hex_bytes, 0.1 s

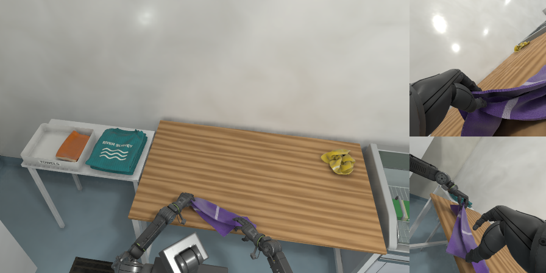R 214 1508 808, -42 83 36, -47 -54 70, 67, tips 6 1 104, 18 54 106, 4 106 101, -12 104 97, -27 95 81. L -15 1551 1015, 41 78 46, -43 62 -66, 3, tips 13 -28 105, 18 -43 106, 5 -43 107, -11 -39 102, -24 -40 92. Base. Camera 1651, 2 72 69, 100 -3 0

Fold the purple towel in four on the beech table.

83184783F6E67D67E02D2800800800800800800800800800800800800800800800800800800800800800FFF800800800800800800800800800800800800800800800800800800
